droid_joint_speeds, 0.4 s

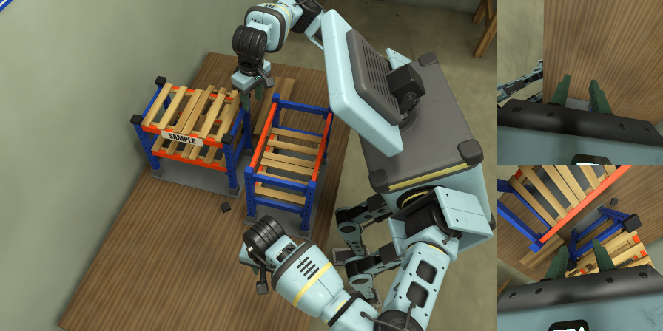R joints 152 34 -92 93 118 -104 -73, 480 -167 371, 1 1 -100, 71 70 1, 44. L joints 145 57 -105 108 106 -93 -60, 475 300 232, 0 1 -100, 94 -35 0, 35. Torso joints 381. Base. Camera 491 646 1198, 1 -58 -82, -100 4 -4

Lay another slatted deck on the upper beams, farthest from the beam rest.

[-0.10, 0.46, -0.14, -0.13, -0.28, -0.06, -0.22, 0.60, 0.00, 0.00, 0.00, 0.00, 0.00, 0.00, 0.00, 0.69, 0.002, 0.000, 0.000, 0.000]
